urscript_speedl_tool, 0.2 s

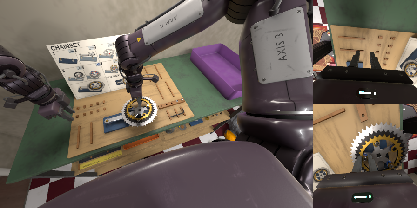R -88 443 330, 0 100 0, 11 0 -99, 18. L -387 419 225, 0 100 0, -33 0 94, 30. Base. Camera 1389, 0 83 56, 100 0 0

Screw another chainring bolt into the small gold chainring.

speedl(in_tool([0.000, 0.000, 0.000, 0.01, 0.01, -2.19]), a=5) # right
rq_move(213) # right
speedl(in_tool([0.000, 0.000, 0.000, 0.00, 0.00, 0.00]), a=5) # left
rq_move(185) # left
set_base([0.000, 0.000, 0.00])
